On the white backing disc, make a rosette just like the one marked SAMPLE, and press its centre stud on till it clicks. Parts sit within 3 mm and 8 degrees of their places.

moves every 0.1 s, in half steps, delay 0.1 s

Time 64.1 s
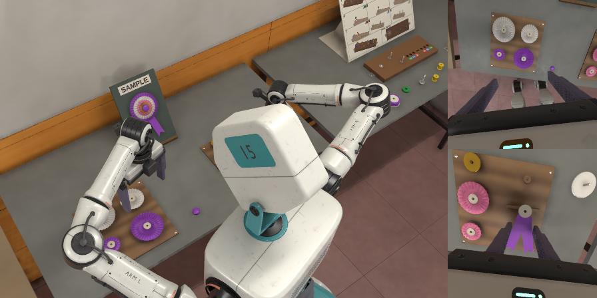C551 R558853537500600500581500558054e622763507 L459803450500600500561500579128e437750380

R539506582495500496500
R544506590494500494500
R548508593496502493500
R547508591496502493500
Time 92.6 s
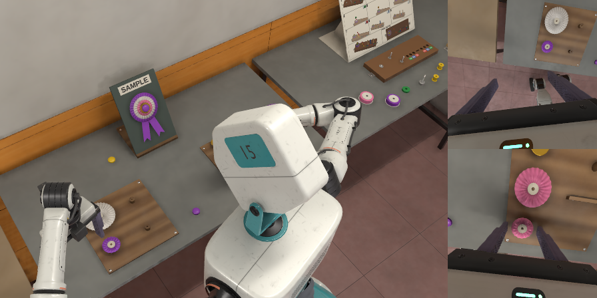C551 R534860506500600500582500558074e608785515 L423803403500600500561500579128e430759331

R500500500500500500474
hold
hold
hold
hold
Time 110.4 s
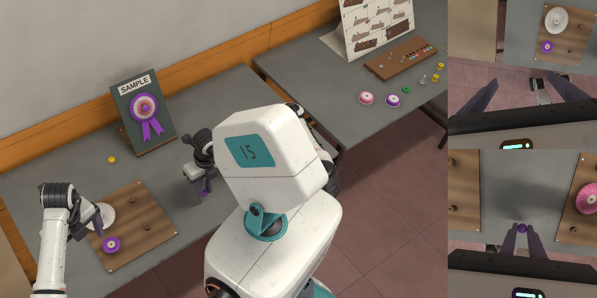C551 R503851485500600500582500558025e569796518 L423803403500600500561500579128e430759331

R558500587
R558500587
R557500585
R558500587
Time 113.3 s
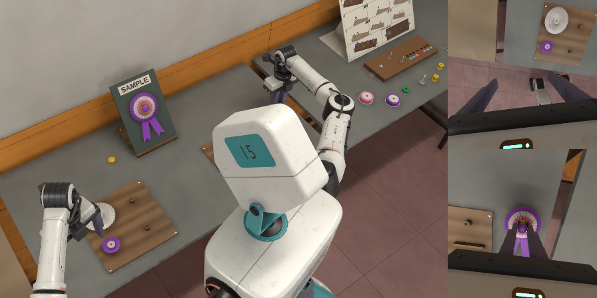C551 R568857584500600500582500558025e602784517 L423803403500600500561500579128e430758331

R500510500
R499510498
R499512498
R499516498
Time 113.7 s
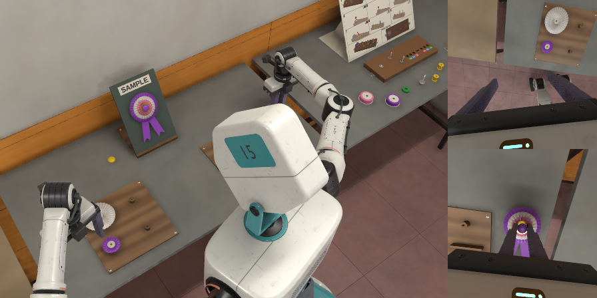C551 R568859584500600500582500558025e602785517 L423803403500600500561500579128e430758331

R499522498 L499500503
R499526498
R500524500498500501504
hold
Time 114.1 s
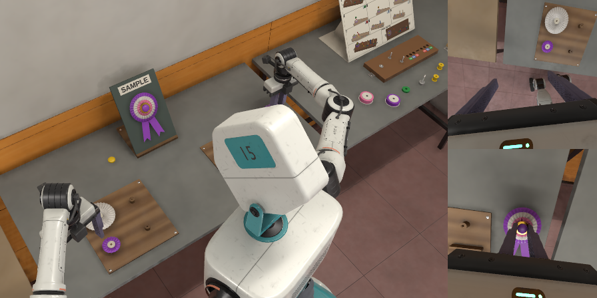C551 R568860584500600501582500557025e602785517 L423803402500600500561500579128e430758331

R500520500499498498500
hold
hold
hold
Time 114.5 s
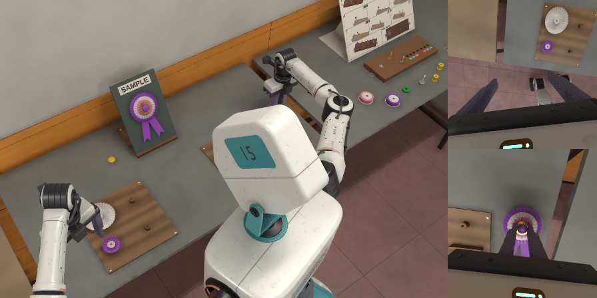C551 R568860584500600501582500558025e602786517 L423803402500600500561500579128e430758331

R502510499
R502502499499500498535
R501500497
hold
R500500500
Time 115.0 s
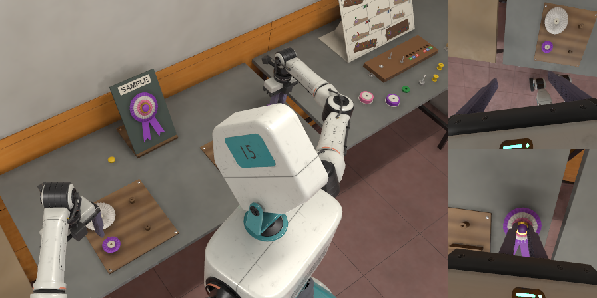C551 R568860584500600500582500558025e602785517 L423803403500600500561500579128e430759331

hold
hold
hold
hold
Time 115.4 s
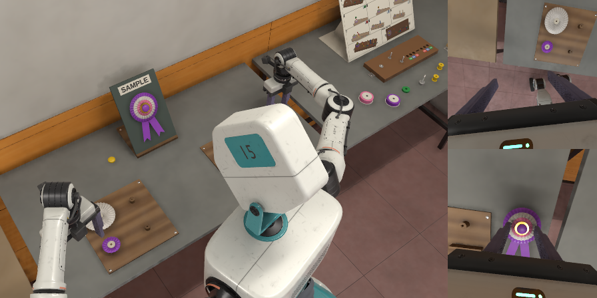C551 R568860584500600500582500558060e602785517 L423803403500600500561500579128e430758331

R500498500
R500486500
R500470500
R501450497
R504432495
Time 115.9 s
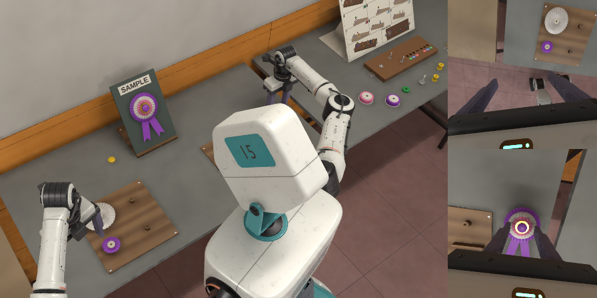C551 R568856584500600500582500558060e602784517 L423803403500600500561500579128e430758331

R511422484
R518420475
R520424472
R519432473498500501500
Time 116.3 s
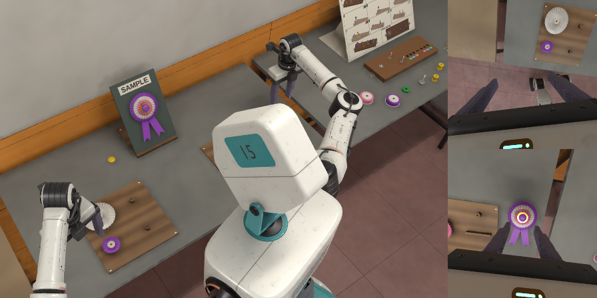C551 R570840581500600501582499558060e608779516 L423803403500600500561500579128e430758331

R514450480
R510466485
R505484492
hold
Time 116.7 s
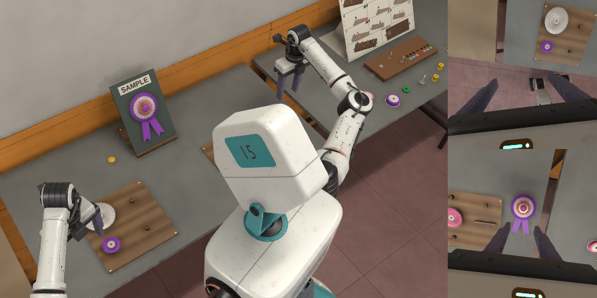C551 R574828576500600501582500558060e613776514 L423803403500600500561500579128e430758331

R500500500
hold
hold
hold
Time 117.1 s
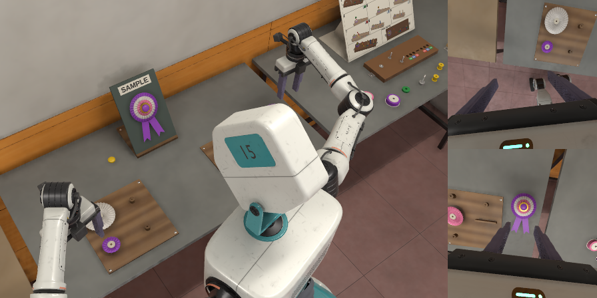C551 R574827576500600500582500558060e613776514 L423803403500600500561500579128e430758331

hold
hold
hold
hold
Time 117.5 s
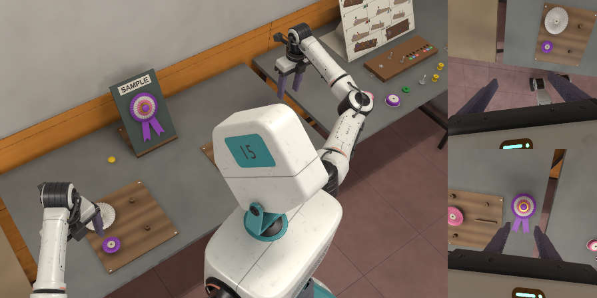C551 R574827576500600500582500558060e613776514 L423803403500600500561500579128e430758331

hold
hold
hold
hold
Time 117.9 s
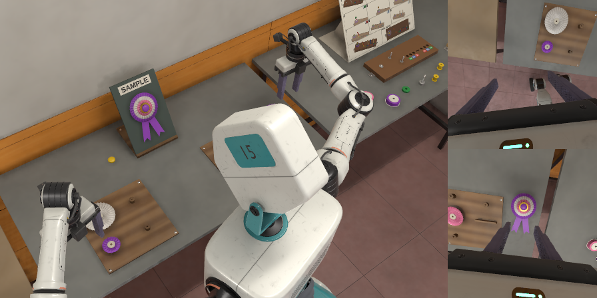C551 R574827576500600500582500558060e613776514 L423803403500600500561500579128e430758331

done
